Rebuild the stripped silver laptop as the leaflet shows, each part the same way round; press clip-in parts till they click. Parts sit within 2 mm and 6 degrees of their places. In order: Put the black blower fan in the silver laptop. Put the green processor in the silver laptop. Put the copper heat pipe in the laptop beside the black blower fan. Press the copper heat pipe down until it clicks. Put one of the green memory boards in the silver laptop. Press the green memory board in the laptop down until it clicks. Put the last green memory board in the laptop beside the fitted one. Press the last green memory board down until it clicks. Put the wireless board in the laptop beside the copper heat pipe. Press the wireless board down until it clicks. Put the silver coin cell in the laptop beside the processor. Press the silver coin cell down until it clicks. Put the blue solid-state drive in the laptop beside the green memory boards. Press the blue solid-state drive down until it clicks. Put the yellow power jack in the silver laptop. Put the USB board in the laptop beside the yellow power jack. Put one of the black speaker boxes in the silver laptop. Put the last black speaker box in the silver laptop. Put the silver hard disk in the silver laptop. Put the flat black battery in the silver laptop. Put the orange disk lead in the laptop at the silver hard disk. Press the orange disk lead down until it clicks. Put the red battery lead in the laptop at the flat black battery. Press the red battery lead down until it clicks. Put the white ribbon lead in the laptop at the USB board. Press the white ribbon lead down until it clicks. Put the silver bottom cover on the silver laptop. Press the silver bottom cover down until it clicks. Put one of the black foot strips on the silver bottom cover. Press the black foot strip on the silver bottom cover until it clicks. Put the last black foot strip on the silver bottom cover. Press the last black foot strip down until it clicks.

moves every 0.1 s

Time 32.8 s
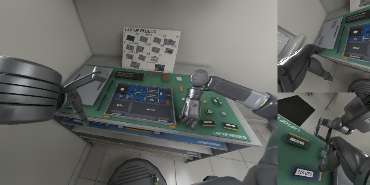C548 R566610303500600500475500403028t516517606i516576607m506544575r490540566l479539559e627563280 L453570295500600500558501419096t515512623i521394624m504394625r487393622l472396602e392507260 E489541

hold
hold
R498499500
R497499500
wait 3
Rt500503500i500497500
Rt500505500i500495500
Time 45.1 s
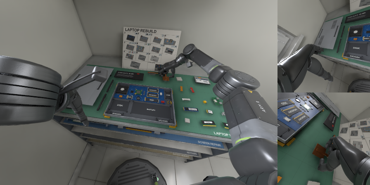C548 R556608388500600500401500515025t516519607i517574608m506543569r490540561l479540555e592557312 L453570294500600500558501419096t515512623i521394624m504394625r487393622l472396602e392507260 E489541

R499492498
R497485497m500500497r500501497l500501498
R488478491
R478477484e513489494
R466482476t500503499m500501499r500502500l500501499e515491492
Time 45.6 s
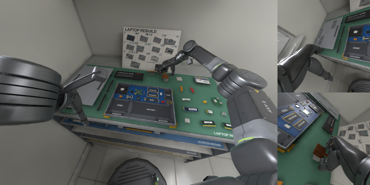C548 R552602385500600500401500515025t516519606i517574608m506543565r490541557l478540553e596554310 L453570294500600500558501419096t515512623i521394624m504394625r487393622l472396602e392507260 E489541

R458489470e514494492
R453495467e511498493
R452497467e505498498
R452498467e501497500
R453497467
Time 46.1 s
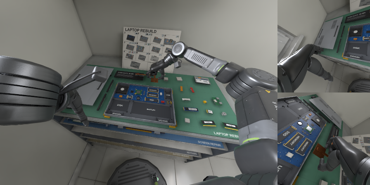C548 R530599370500600500401500515025t517519606i517574608m506544564r490542558l478541552e600552308 L453570294500600500558501419096t515512623i521394624m504394625r487393622l472396602e392507260 E489541

R454497467m500500501l501500501
R454498467
R458503470e489497506
R463508474
R477512484
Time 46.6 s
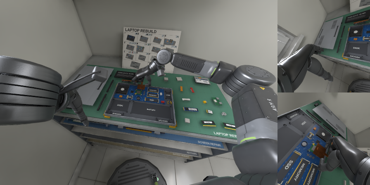C548 R508601356500600500401500515025t517519606i517574608m506544565r490542558l479541553e596551311 L453570295500600501558501419096t515512623i521394624m504394625r487393622l472396602e392507260 E489541

R489514492
R498510497
hold
hold
hold
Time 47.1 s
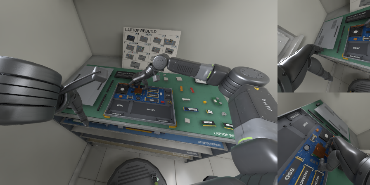C548 R505605354500600500401500515025t517519606i517574608m506544565r490542558l479541553e595553311 L453570295500600500558501419096t515512623i521394624m504394625r487393622l472396602e392507260 E489541

hold
hold
hold
R501499500
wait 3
R500500499501499500500
R501501500
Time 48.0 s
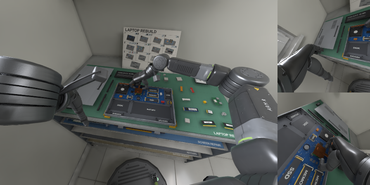C548 R506605354500600500401500515025t517519606i517574608m506544565r490542558l479541553e595553311 L453570295500600500558501419096t515512623i521394624m504394625r487393622l472396602e392507260 E489541

R501502500
R501502499500499501500
R500503499
R500503499500500500500
R500503499
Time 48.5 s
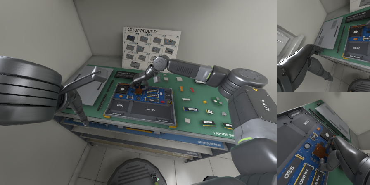C548 R506607354499600500401499514025t517519607i517574608m506544565r490542558l479541553e595554311 L453570295500600500558501419096t515512623i521394624m504394625r487393622l472396602e392507260 E489541

R500503499
hold
R500500499
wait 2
R500501499t500502499i500497499
Rt500501500i500499500
Rt499499500i500501500
R500499499t499498500i500502500
R500496499t499497501i500503500
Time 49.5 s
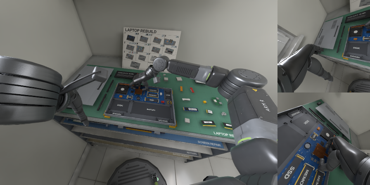C548 R506608354499600500401499514026t516518606i517575608m506544565r490542558l479541553e595555311 L453570295500600500558501419096t515512623i521394624m504394625r487393622l472396602e392507260 E489541

R499492499t500496502i500503500
R491489495501500504500t500495504i499503501
R484488491501500507500
R480492490501500509500t500499500i499502501m500499504r500500502l500499502e498502501
R481497491501500508500i500501501m500500506
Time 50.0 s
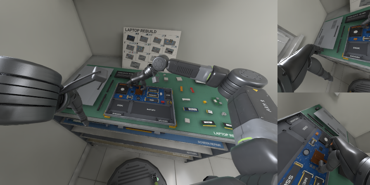C548 R500604352492600501401492514034t516513610i516579609m506544566r490542558l479541553e595555311 L453570295500600501558501419096t515512623i521394624m504394625r487393622l472396602e392507260 E489541

R487501494t500501498m500500506r500497504l501498503
R495505497500500502500m500500505r500498504l501498503
R499508499r500500502l500498503
R500513499m500500502r500500502l500500502
R500515499r500500502
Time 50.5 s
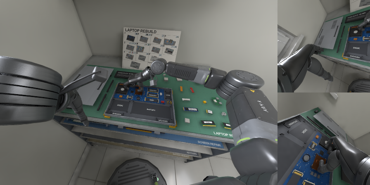C548 R497606351487599502402487514032t516514607i516580609m506544573r490541563l479538557e594556312 L453570295500600501558501419096t515512623i521394624m504394625r487393622l472396602e392507260 E489541

R500519499t500500501l500500501
R500520499r500500502l500500501
R500519499t500499502l500500501
R499512499
R499504499t501497503
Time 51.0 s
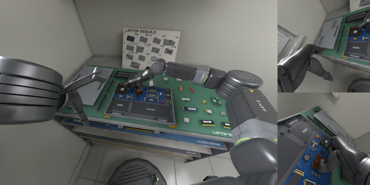C548 R497606352489599503402489515031t515516607i516580609m506544574r490540566l479539559e594556313 L453570295500600501558501419096t515512623i521394624m504394625r487393622l472396602e392507261 E489541

R499496500t501497503
R500488499
R500482499e503492499
R500479498t500500499e501489500
R501483498t500501499
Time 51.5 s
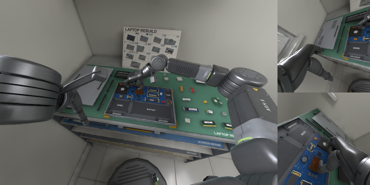C548 R497600350488599502402488514034t516513610i516580609m506544574r490540566l479539559e595553311 L453570294500600500558501419096t515512623i521394624m504394625r487393622l472396602e392507260 E489541

R501488499l500500501
R500493500
hold
hold
hold
R507504501500499497500
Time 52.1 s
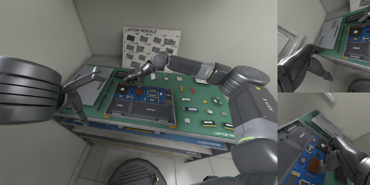C548 R497597351488599502402488514033t516514609i516580609m506544574r490540566l478539560e595552311 L453570295500600500558501419096t515512623i521394624m504394625r487393622l472396602e392507260 E489541

R515509505500499494500
R521516508499499492500
R522520509499500492500
R515521506499500494500
R507518502
